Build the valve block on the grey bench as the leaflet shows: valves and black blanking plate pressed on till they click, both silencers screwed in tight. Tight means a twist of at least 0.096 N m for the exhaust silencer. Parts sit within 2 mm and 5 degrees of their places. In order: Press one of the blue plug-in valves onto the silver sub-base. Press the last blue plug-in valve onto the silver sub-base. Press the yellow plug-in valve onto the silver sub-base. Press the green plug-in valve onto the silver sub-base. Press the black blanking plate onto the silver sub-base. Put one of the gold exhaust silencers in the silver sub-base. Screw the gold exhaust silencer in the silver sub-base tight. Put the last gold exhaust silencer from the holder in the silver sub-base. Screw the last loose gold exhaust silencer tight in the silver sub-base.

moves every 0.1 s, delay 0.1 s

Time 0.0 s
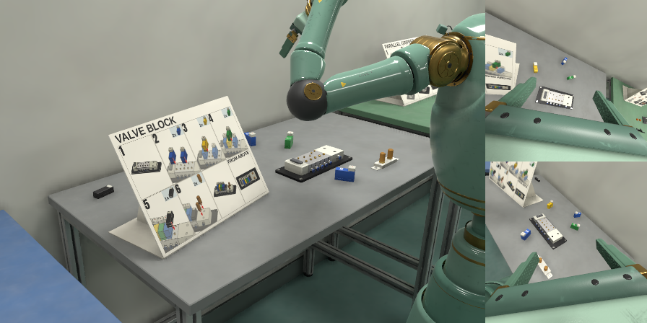C523 R631584628416553510483457589110e744575642 L539554584473570567568465564110e537570502

hold
R500497499 L500497499
R500491499e499497497 L501490499e501489496
R501482499e499492494 L501482499e502479494
R501475499e499485494 L501475498e501472494
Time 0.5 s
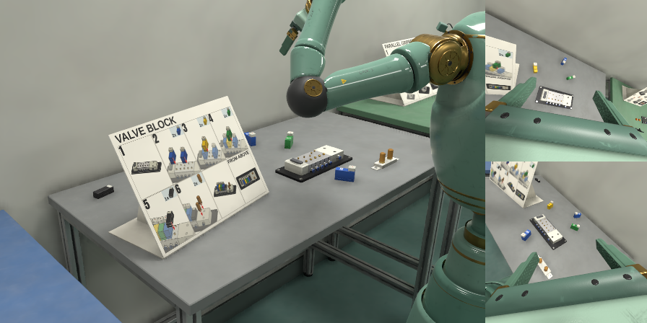C523 R631579628416553510483457589110e744573641 L539549584473570567568465564110e537565501

R501472499e498481496 L501472499e500469495
R500474500e499480496 L500474500e500471496
R500476501e500481495 L500476501e501474496
R500479500e500482495 L500478500e501477496
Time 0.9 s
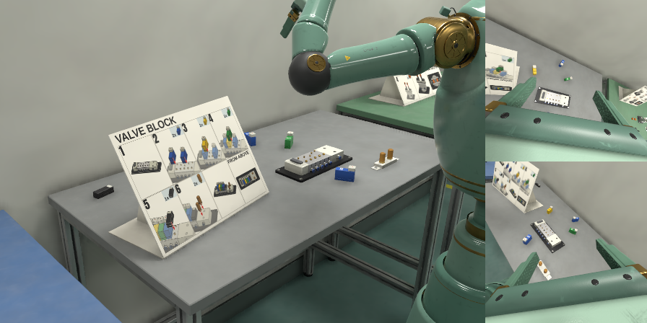C523 R631568628416553510483457589110e743565639 L539538584473570566568465564110e537553499

R500478499e500481496 L500477500e501476496
R500480500e500482496 L500480500e501478497
R500485501e501485495 L500486500e502484497
Re501493496 L500493500
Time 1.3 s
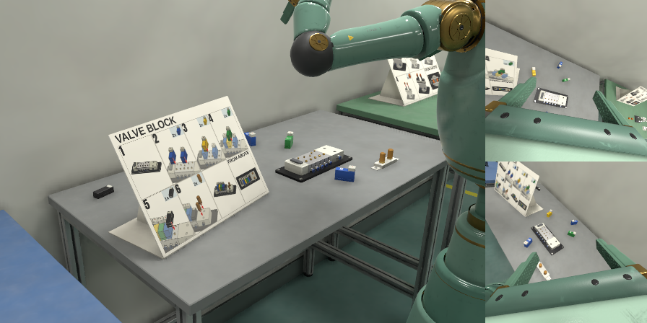C523 R631561628416553510483457589110e743558637 L539531584473570566568465564110e538543498

hold
hold
hold
hold
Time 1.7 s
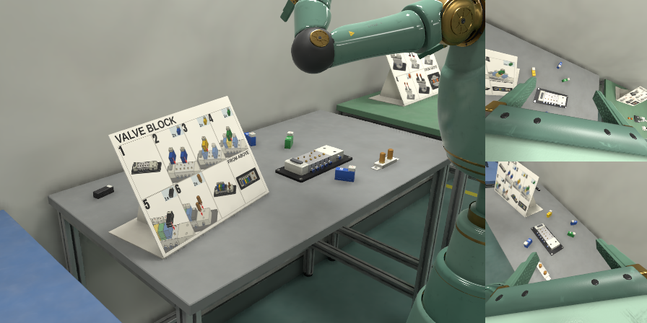C523 R631561628416553510483457589110e744558636 L539531584473570566568465564110e538543498

hold
B501500503
B502501510
B503501518
L499500500 B504501525
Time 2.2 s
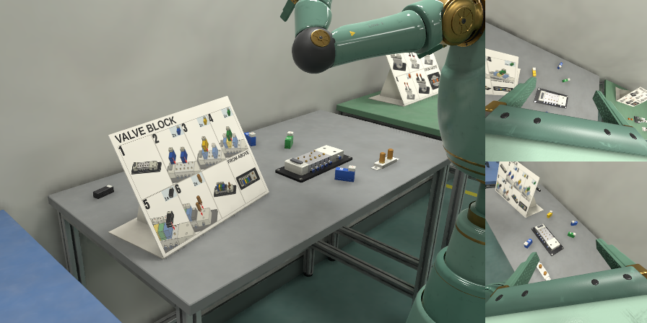C523 R629561628416553508482457588110e740558639 L538531582472570566567465566110e538543495

B505502533
B507503540
B508503547
B509503553
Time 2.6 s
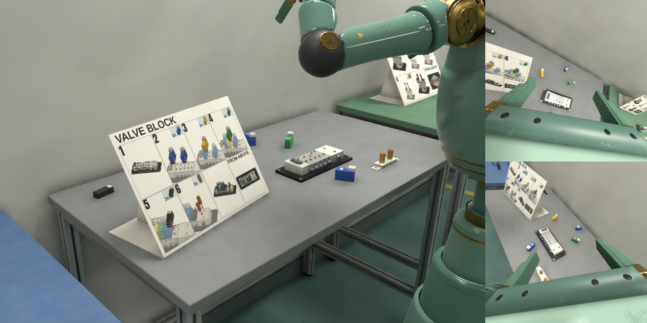C523 R618561625415553500473457586110e726558648 L532531570465570563560465572110e542543482

B510504560
B511505565
B512505570
B512505574
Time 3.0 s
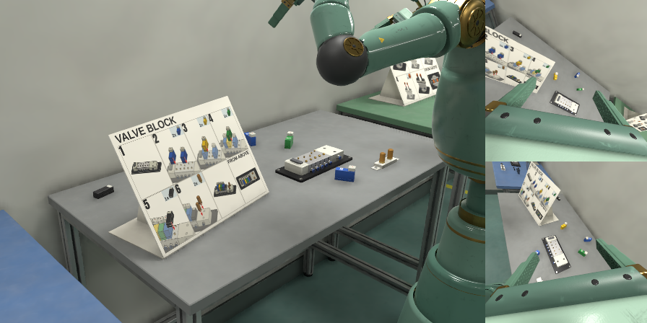C523 R597561616417553482456457579110e701558660 L524531545453570554544465583110e551543463

B513505579
B514506581
B514506584
B514506586
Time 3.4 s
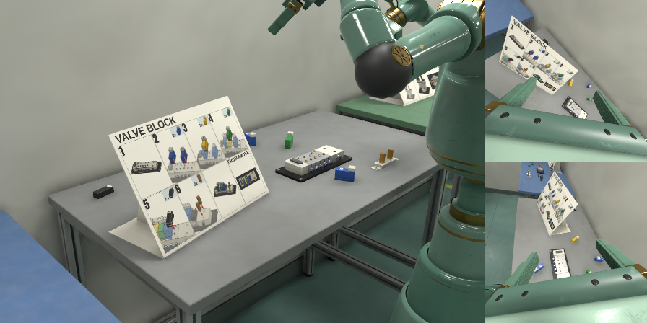C523 R579561603423553466441457568110e667558668 L522531519443570544526465590110e567543441

B514506587
B515506588
B514506587
B514506584
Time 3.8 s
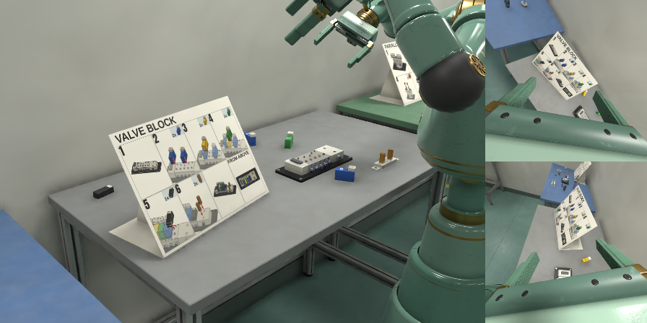C523 R558561579435553445424457548110e629558667 L527531482433570526500465594110e590543422

B514506582
B514505580
B513505577
B512505573
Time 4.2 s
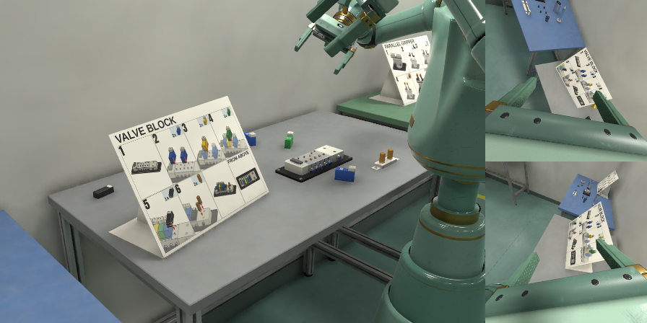C523 R547561559448553433415457531110e595558658 L538531457429570511480465592110e614543411

B511505568
B510504562
B510504557
B509504552
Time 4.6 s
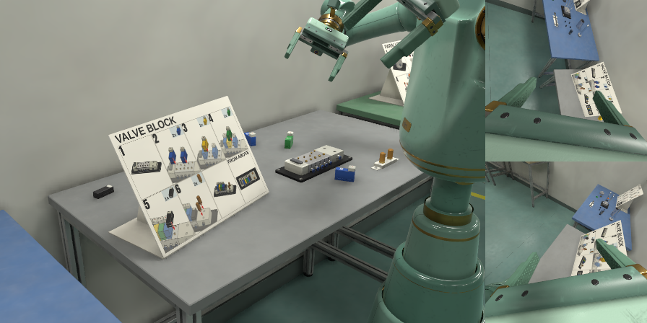C523 R541561536464553424411457513110e570558645 L554531434428570496461465585110e635543406

B508503545
B506502538
B505502530
B504501523
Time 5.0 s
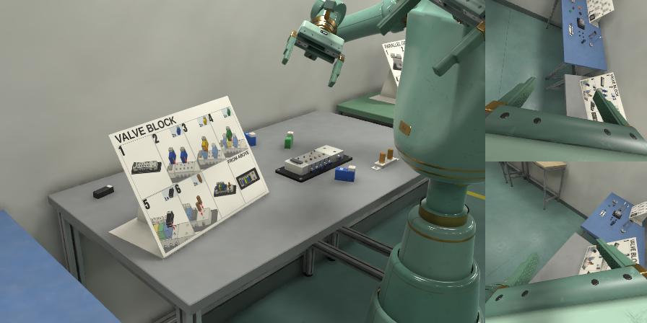C523 R540561523473553420410457502110e556558635 L564531424429570488452465580110e648543405

B502501514
B501501506
hold
hold
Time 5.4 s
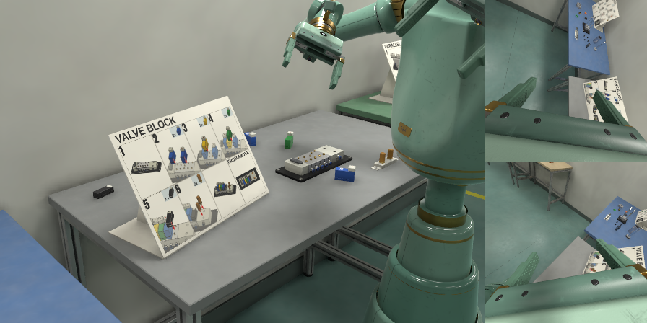C523 R540561520475553419410457500110e553558632 L567531421430570486449465579110e651543404

hold
R494509521500504498467
R488519541500508497500
R485523552500510496500
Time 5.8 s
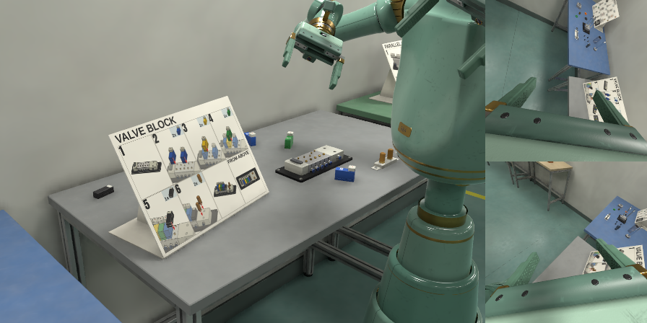C523 R538563526472554420409459504090e558559641 L567531421430570486450465579110e651543404

R483522551500511496500
R480523548501511496500
R478523547501510496500
R476522547500510496500
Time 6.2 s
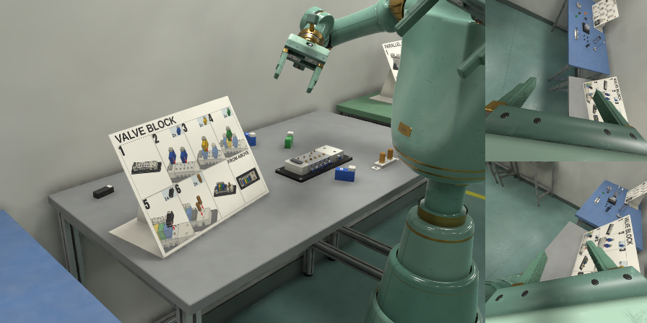C523 R531573547464556425408464517077e573557657 L567531422430570486450465579110e651543405

R474522549499511496500
R473522548499511496500
R472521546500510496500
R470520545500510496500
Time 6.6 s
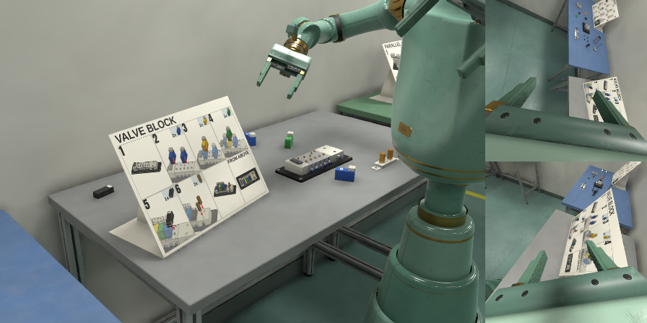C523 R520582566457557431410470532077e583551666 L567531422430570486450465579110e651543405

R470520545499511496500
R471521546499511496500
R473521546499510496500
R476521547499510496500
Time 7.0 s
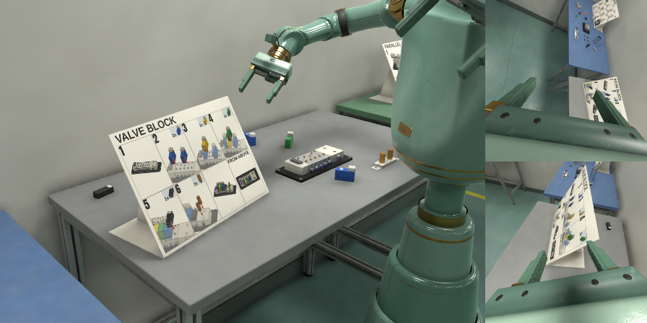C523 R507591585450559437414476545077e587548669 L567531422430570486450465579110e651543405

R479522549499511496500
R484522550498511497500
R488523551498511497500
R492523553499510496500
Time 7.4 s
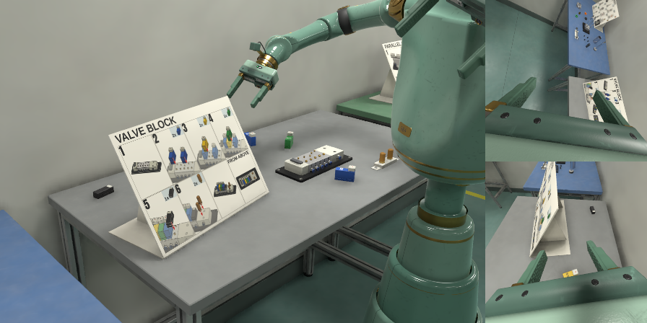C523 R498602609444561444422483560077e591547671 L567531422430570486450465579110e651543404

R497524553499510496500
R502523552498511497500
R506523552498511497500
R509523552498510497500
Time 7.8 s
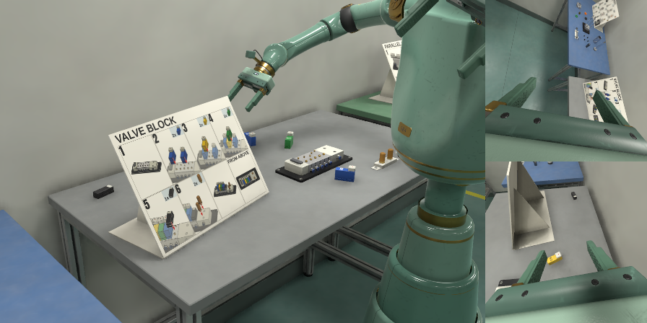C523 R498611628440562450429488570077e595546673 L567531422430570486450465579110e651543404

R511524551497510497500
R512527549497511497500
R512529547498510497500
R511534544498510497500e504518496
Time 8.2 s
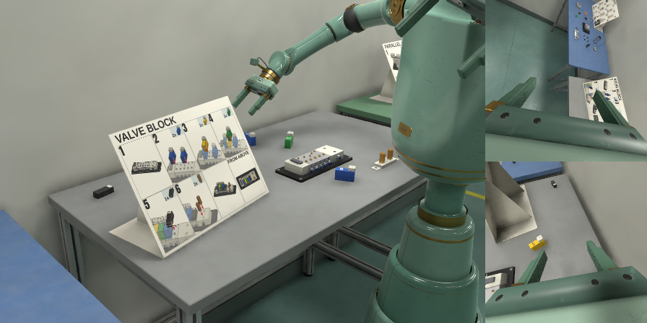C523 R502621649436563457440494580077e599548673 L567531422430570486450465579110e651543405

R510537538497510497500
R507536526498508498500
R504531514499506499500
R501518505499503499500
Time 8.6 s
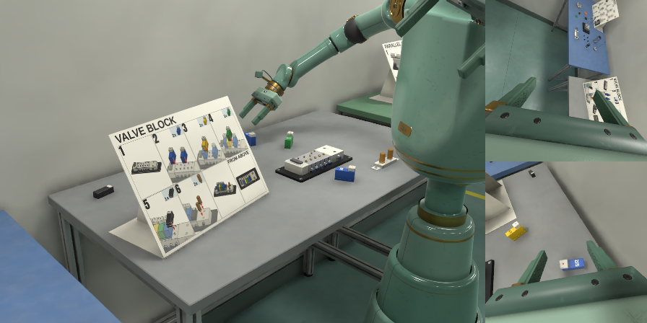C523 R506636663433564462450499587077e599559670 L567531422430570486450465579110e651543405

R501507501
hold
hold
hold
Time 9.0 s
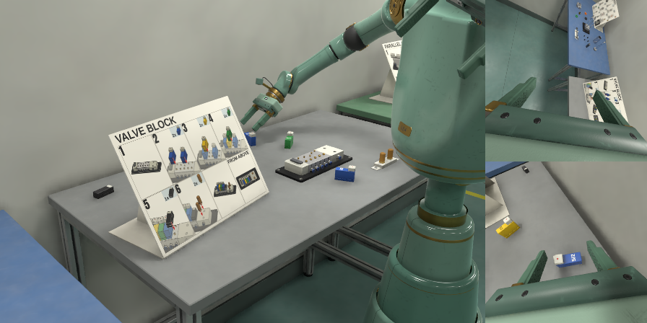C523 R506639664433564463452500588077e599561669 L567531422430570486450465579110e651543405

hold
R499499500
hold
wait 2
R501515498
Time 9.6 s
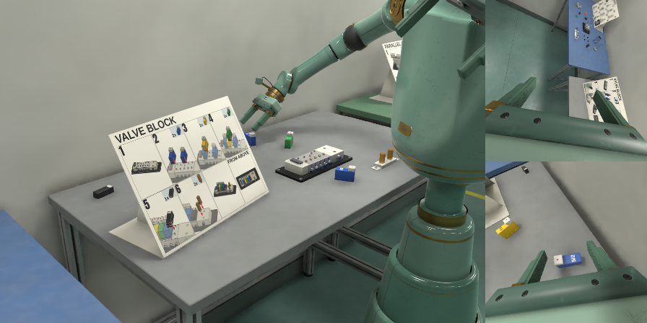C523 R506639664433564463452500588077e599561669 L567531422430570486450465579110e651543405

R502528497501500500495
R502528497
R501518500500501500495
R500510500
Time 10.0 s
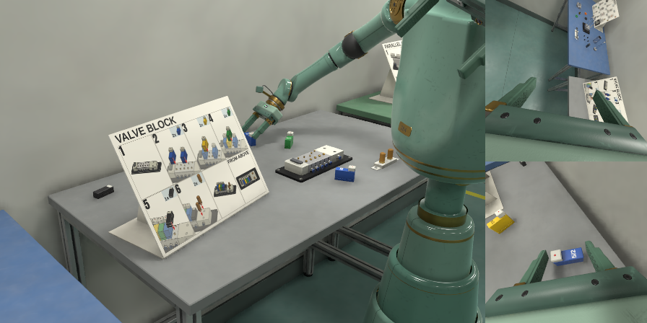C523 R506649663433565463452500587067e597569664 L567531422430570486450465579110e651543405

R500505500
hold
hold
hold
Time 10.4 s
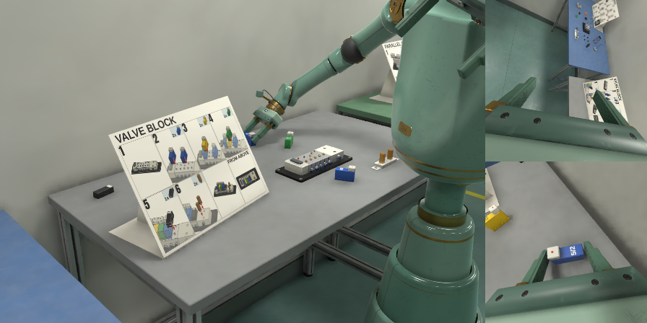C523 R506651663433564463452500588067e596570663 L567531422430570486450465579110e651543405

R500500500501500500460
R500500500501500500460
R501500500500500500460
R501500500500500500490
R500500500500500500490
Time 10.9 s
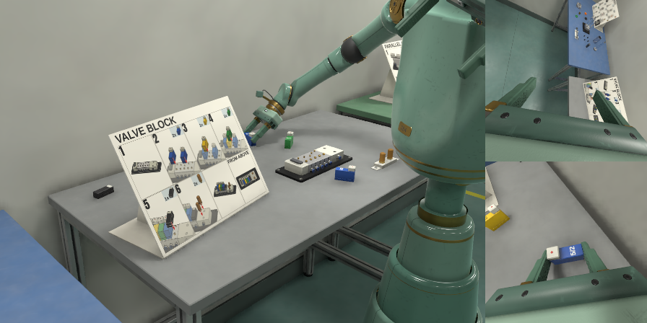C523 R506651663433565464452500588057e597570663 L567531422430570486450465579110e651543405

R500500500500500500490
hold
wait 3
R500480501
R499460501
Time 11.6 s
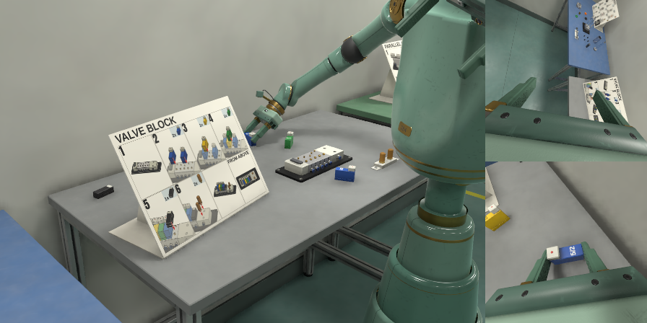C523 R506646663433565464453499588057e598568665 L566531422430570486450465579110e651543405

R500449500
R500450499
R499450499
R499453499499499501500
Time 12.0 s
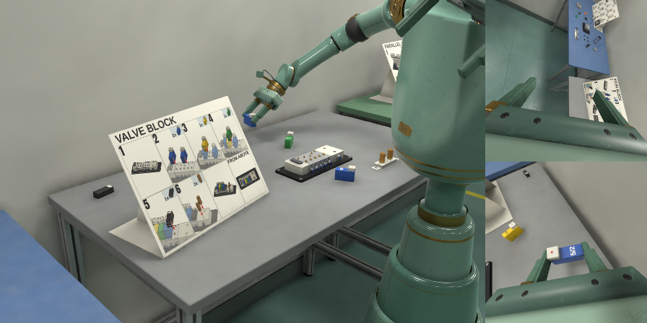C523 R506628663433565465453499588057e601549674 L567531422430570486450465579110e651543405

R499470499
R500488499
hold
hold
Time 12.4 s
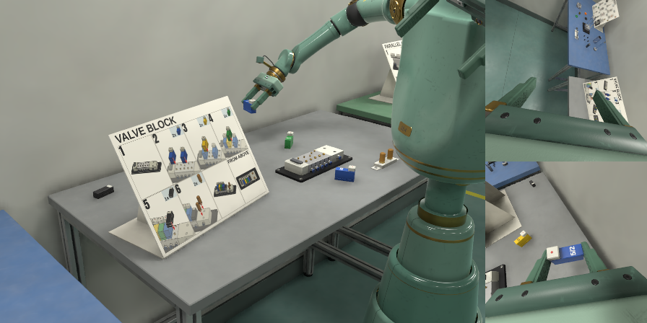C523 R506620663433564463452500588057e601541675 L567531422430570486450465579110e651543405

R500500500
B502503495
B505509486
B509515475
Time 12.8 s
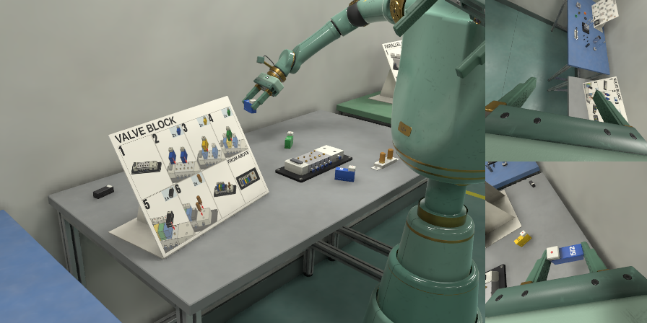C523 R508620664432564464454500589057e603541674 L564530422429570487451465580110e648543403

B513521464
B517527455
B520532446
B523536438
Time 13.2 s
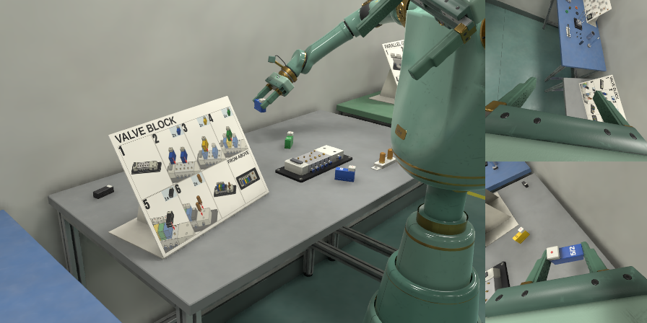C523 R519620667428564473465500594057e615541666 L545531420428570496461465585110e626543391

B526540431
B529543426
B531545422
B532547419
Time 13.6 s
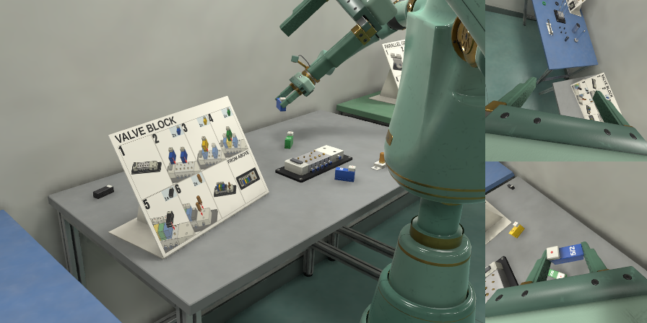C523 R539620670424564489486500599057e632542649 L512531423429570511480465592110e585543378

B532548417
B532548417
B532547418
B530546421
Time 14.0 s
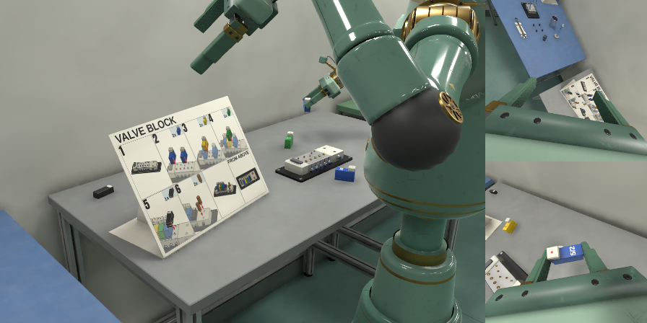C523 R562620669424564508510499600057e647542626 L477531435434570528503465594110e537543374

B528543426
B526539433
B523535440
B520532447
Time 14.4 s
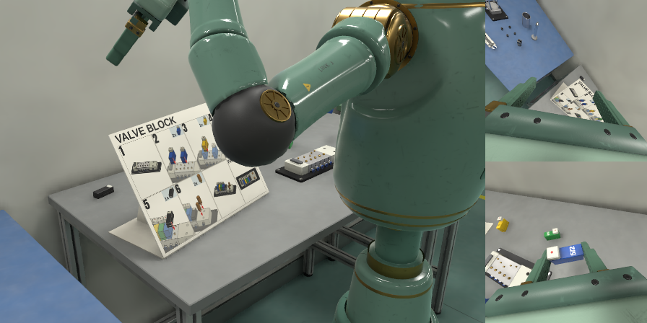C523 R582620662427564524531500595057e656541604 L447531453442570542523465591110e496543379

B516526456
B512520466
B509515476
B505508487
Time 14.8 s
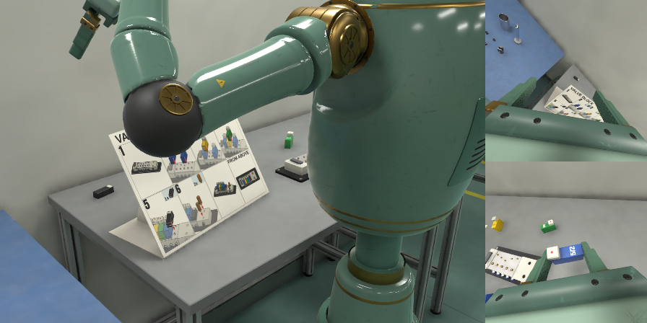C523 R590620658430564531540499592057e658542592 L436531462446570547531465588110e476543385

hold
hold
hold
hold
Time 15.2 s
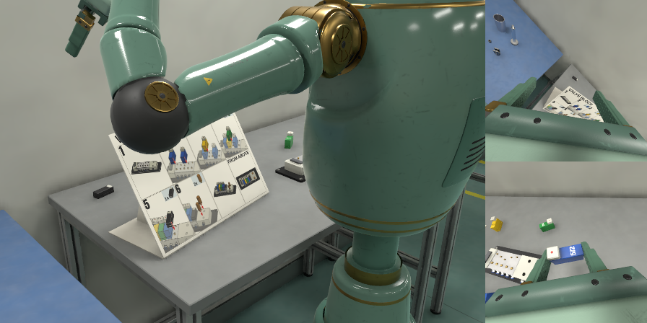C523 R591620658430564531540500592057e658541591 L437531463446570547532465588110e474543386

hold
hold
hold
R493500494500508500500
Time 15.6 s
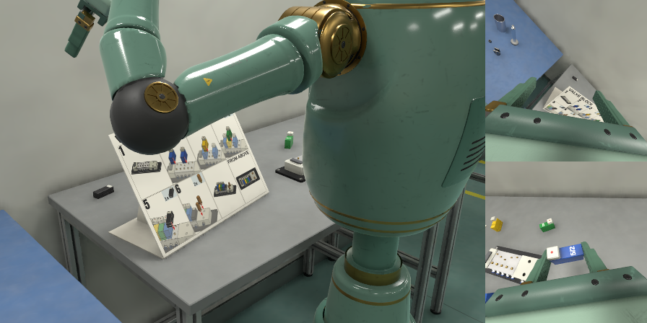C523 R590620658430564531540500592057e658541591 L436531463446570547532465588110e474543386

R485500489500516500500
R481502487500519500500
R480501490500519500500
R479501496500520500500
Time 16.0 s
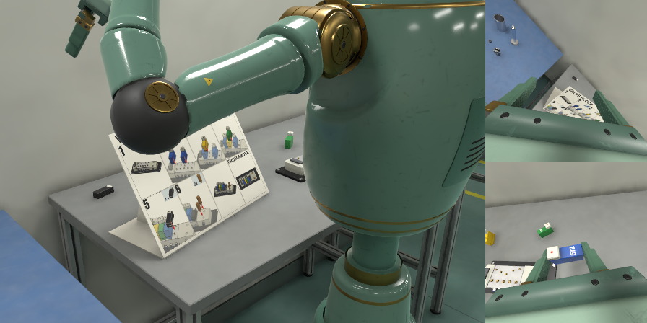C523 R583621654440564548562500579057e658539591 L436531463446570547532465588110e474543386

R478501500500520500500
R477502503500519500500
R478502506500520500500
R478502504500520500500
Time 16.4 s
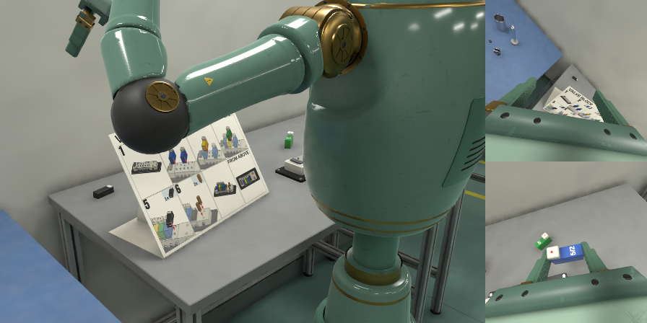C523 R574621655456564562582500558057e654551591 L436531463446570547532465588110e474543386

R478501500500520500500
R481501493501520500500
R485501486501520500500
R489501481501520500500
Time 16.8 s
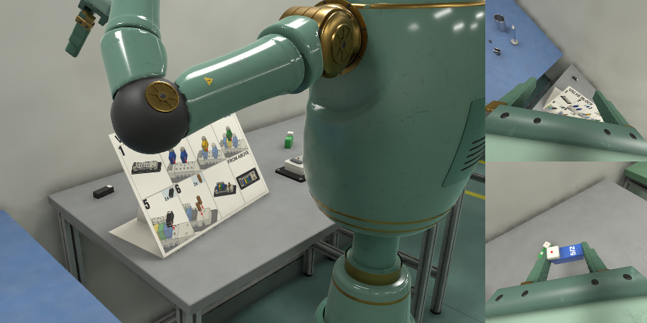C523 R565622653475564572595500532057e645568589 L436531463446570547532465588110e474543386

R492500478501520500500
R496500476501520499500
R498500475500520499500
R499501474500520500500
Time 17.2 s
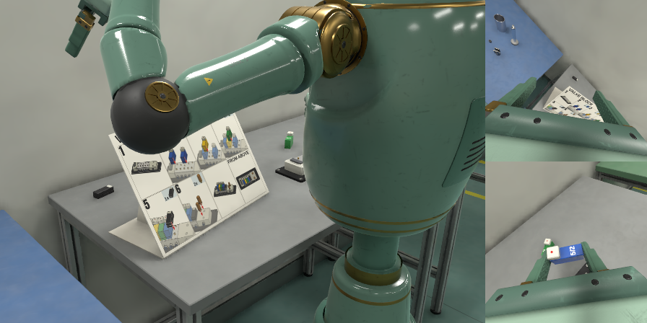C523 R563622643496565576600500505057e635582583 L436531463446570547532465588110e474543386

R500501474501520500500
R501502473501521499500
R501503473501521499500
R501505473501521500500
